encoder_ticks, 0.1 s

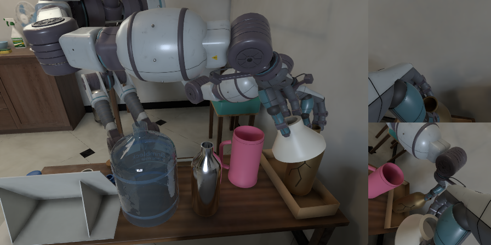R joints 116 16 -81 59 110 -56 -86, 949 106 416, 45 17 -87, -35 94 0, 55, tips 21 19 153, 30 95 155, 6 94 154. L joints 72 7 -4 82 -27 -94 85, 928 355 296, 38 -3 -92, -10 -100 -1, 33, tips 23 -29 153, 30 -83 155, 6 -83 154. Torso joints 334. Camera 1177 -389 696, -70 51 -50, 60 80 -2
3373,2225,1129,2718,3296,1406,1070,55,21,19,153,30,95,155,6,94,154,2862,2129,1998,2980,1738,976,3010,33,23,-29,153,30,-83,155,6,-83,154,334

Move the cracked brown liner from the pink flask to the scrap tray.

3373,2225,1129,2719,3296,1406,1071,40,22,44,149,29,78,152,6,86,152,2863,2139,1987,2979,1751,972,3019,32,23,-28,153,30,-84,155,6,-84,154,334
